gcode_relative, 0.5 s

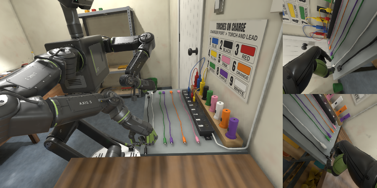R 331 -340 818, 2 -25 -97, 100 4 1, 10, tips 17 29 106, 17 65 108, 6 43 74, -10 40 66, -21 39 60. L 353 91 839, 4 65 -76, -99 -9 -13, 11, tips 15 -28 124, 15 -66 126, 6 -44 74, -10 -40 66, -22 -40 59. Base. Camera 396 -733 1241, -11 89 -44, 99 7 -11

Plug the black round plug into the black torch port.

T1 G91 G1 X3.7 Y-0.6 Z-2.4 A-0.2 B-0.5 C-1.8 S9.8
T2 G91 G1 X-12.7 Y6.6 Z-4.2 A3.3 B3.4 C-3.5 S11.5
